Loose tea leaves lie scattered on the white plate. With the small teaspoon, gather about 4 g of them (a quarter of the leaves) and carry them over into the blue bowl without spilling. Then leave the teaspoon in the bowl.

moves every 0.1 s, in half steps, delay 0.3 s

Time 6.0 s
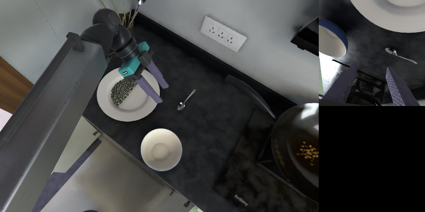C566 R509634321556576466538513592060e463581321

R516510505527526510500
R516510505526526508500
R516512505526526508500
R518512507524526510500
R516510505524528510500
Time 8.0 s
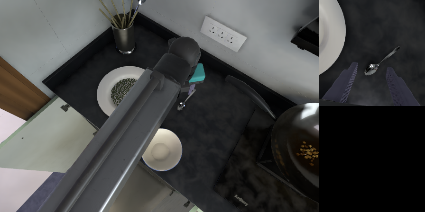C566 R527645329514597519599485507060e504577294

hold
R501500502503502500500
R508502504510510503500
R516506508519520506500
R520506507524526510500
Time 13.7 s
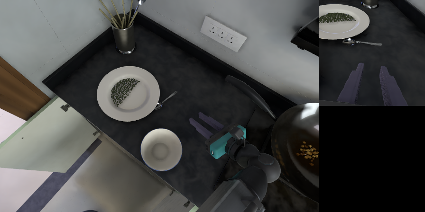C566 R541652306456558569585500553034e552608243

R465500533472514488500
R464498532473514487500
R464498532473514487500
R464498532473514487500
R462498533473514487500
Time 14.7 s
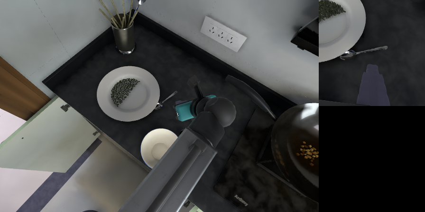C566 R524652322485589543595501532000e518587274

hold
hold
R491508529
R482518557
R480528571
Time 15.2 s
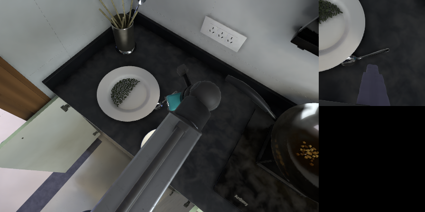C566 R521652324489591539596500529000e514586277

R483532565
R483540555
R487546544
R493546528
R499540508
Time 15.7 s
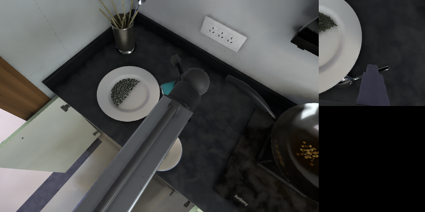C566 R517659339488591539596500529000e511593292

R513522488500494500500
R527508473500486500500
R532500462500478500500
R527500456500474500500
R520500453500468500500
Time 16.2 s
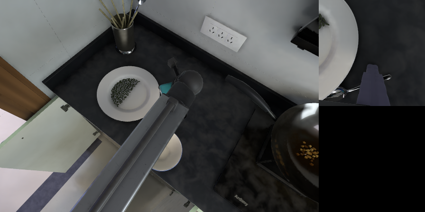C566 R519667340487591538594500533000e514600293

R515500452500464500500
R509500451500464500500
R502500449498464501500
R496500446498464501500
R489500448500466500500
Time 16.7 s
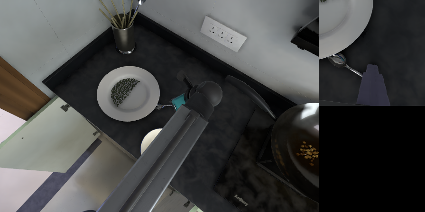C566 R523667328477591533581499559000e525600285

R485500456500474500500
R488498467500482500500
R494490485501490504500
R499478496504496509534
R502466499513500518500
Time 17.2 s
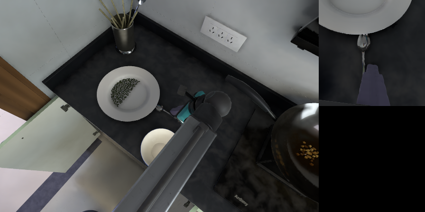C566 R521667316469591526563499578000e527600279

R505458496520500525500
R504458492524500530500
R503462490524500532500
R502470486524500532500
R501476484524500530500
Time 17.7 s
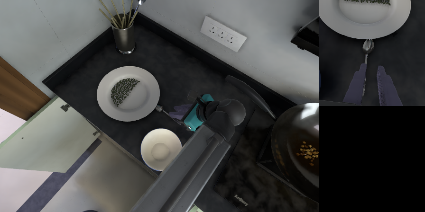C566 R521659315454581537562500579034e537599271

R499482486520500525500
R499488488514500519500
R498494494508500511500
hold
hold
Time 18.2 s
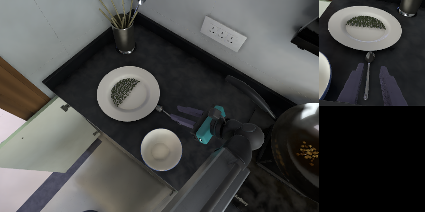C566 R522653311437559550562500579034e547607260

R485524511500500500486
R471548521
R471558521
R482554513
R492540506
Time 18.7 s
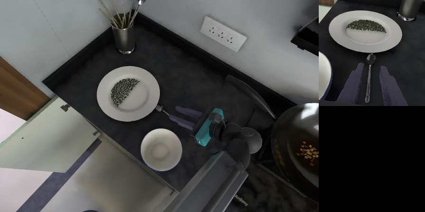C566 R519657313436557551562500579031e546612261

R497524502
R500512500
hold
R502502499498500501480
hold
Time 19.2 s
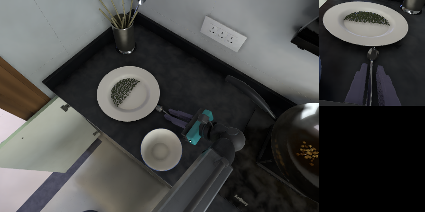C566 R516666315436557551562500579020e543620263

hold
hold
hold
hold
hold
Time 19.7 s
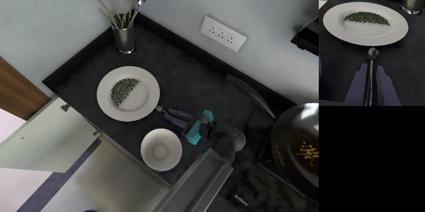C566 R516666315435557551562500579006e544620263

hold
R506502498
R514500495
R527498490
R534490485
R527464490
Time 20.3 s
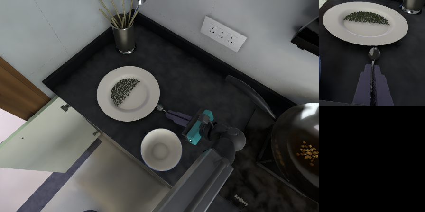C566 R517666315435557551562500579005e545620263

R513440498499502498500
R487434512498504497500
R458442528498506497500
R436464542498508497500
R428482550496510495500
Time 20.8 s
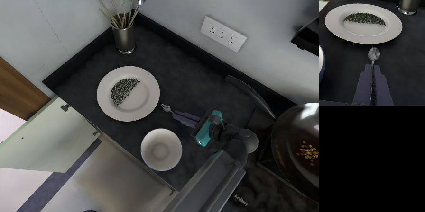C566 R523658313436558551563501578005e548611261

R423492554496512495500
R423492554496512495500
R422492552496512495500
R425492550496510498500
R437494543496508498500
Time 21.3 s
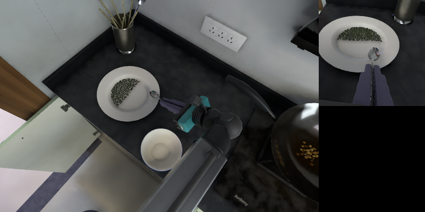C566 R505651325443562554569500572005e526603270

R454494531498506497500
R475496516
hold
R501500502
hold
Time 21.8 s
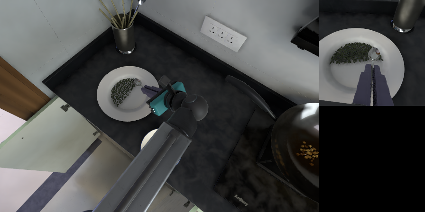C566 R489649336449566556574500567005e510600277

R500500500
R506500501502500496500
R512500503505498489500
R519504506507496480500
R523510508509496471500
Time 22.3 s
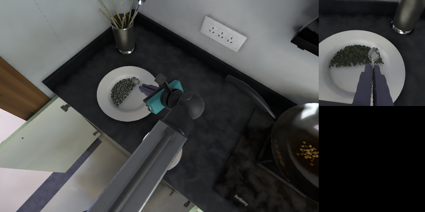C566 R489649336449566556574500567005e510600277

R522518506510496466500
R515524507511494465500
R507528502513494463500
R501530502513494463500
R494530499511496467500
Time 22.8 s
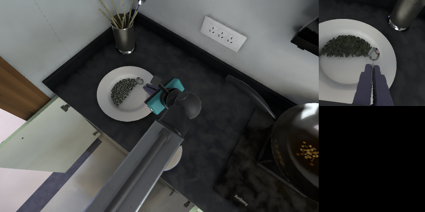C566 R494652338463571560569478569005e505599275

R488530497508496474500
R477524492505496484500
R466512488
R461502487
R456500487
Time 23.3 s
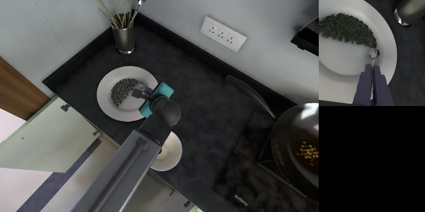C566 R492660337480573565556454569005e492605270

R455500486
R457502485
R457502485
R456500487
R456500487
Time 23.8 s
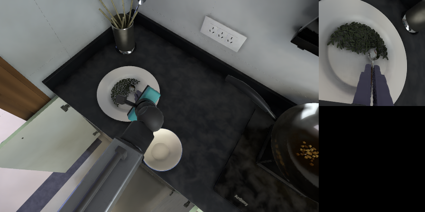C566 R482660334481573566555453569005e482605266

R458500486
R457500485
R457498485
R467498489496502508500
R482498496489508518500
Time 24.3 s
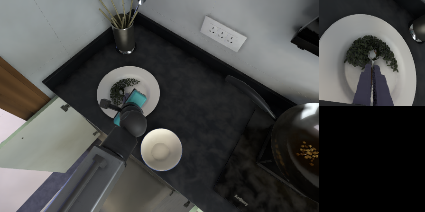C566 R470660330481573565555453569005e471604262

R494500499483510527500
R498500501481510531500
R498500501481510531500
R499500498481510531500
R499500498481510531500
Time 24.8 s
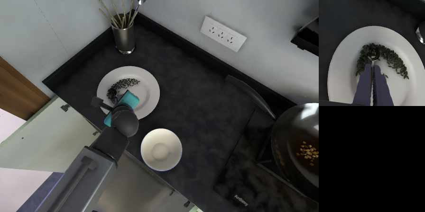C566 R464660328474576560565467569005e473603265

R500502500481508531500
R498502501481508531500
R498502501481508531500
R497502500481508531500
R499502498482508530500
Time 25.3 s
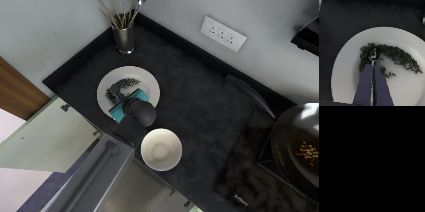C566 R464661328457575550575500566005e484604273

R500498500490506530500
R503488500504504526500
R509480499518500521500
R513474498529500516500
R514472499530500508500
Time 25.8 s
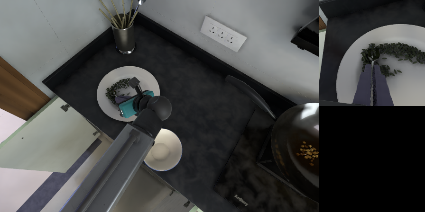C566 R464660328440567543575529559005e494609276

R513474501520500497500
R510480500510500493500
hold
hold
hold
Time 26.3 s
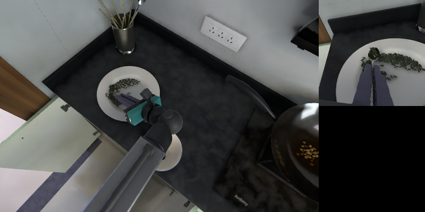C566 R467654328435553555573522564005e498611269

hold
hold
R517498503504498492500
R533498508507494485500
R545500511510490476500
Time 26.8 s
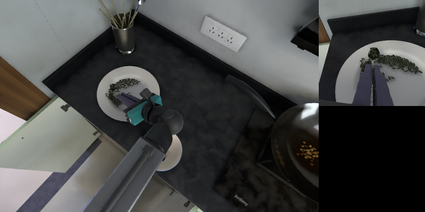C566 R467653328436553556574521565005e498611269

R551502512512488469500
R548504512514488468500
R540506511514486468500
R531508509512486466500
R525510507514488465500
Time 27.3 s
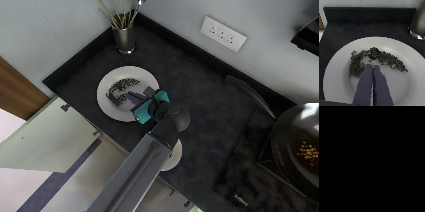C566 R477653330443560556570501571005e504606271

R518512504515488467500
R512512503514488468500
R508512504512488466500
R504512502512488466500
R499518498512488469500
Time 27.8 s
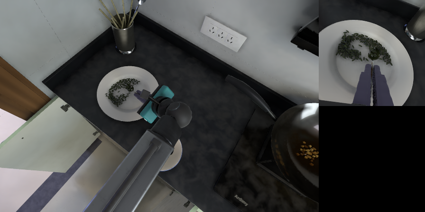C566 R484656332455568558557472577005e501604271

R492520496510490476500
R479514491505494486500
R465504483
R461500477
R460500475
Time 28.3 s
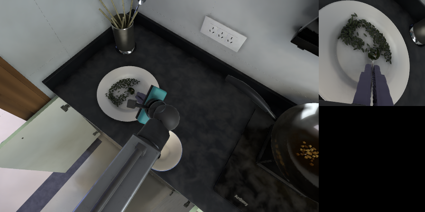C566 R484660332468572561539452578005e492605268

R459502478
R459500478
R462500478498500501500
R467498482495502504500
R479498488488506514500
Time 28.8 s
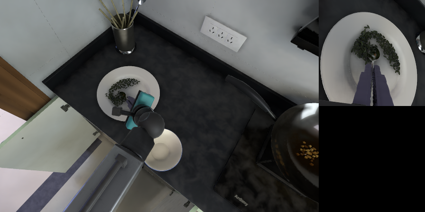C566 R474660326468572561539451578005e482605262

R492500496479508523500
R497502500476510528500
R498500501474510526500
R499500498474510526500
R499500498474510526500
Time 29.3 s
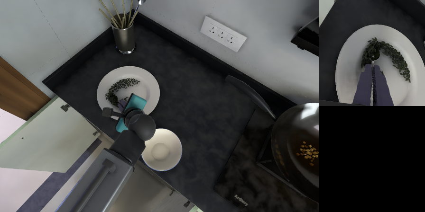C566 R468660323463575555547464581005e482603264

R499502498474510529500
R499502498474508529500
R500502500474508526500
R499502498474508526500
R497502500474508526500
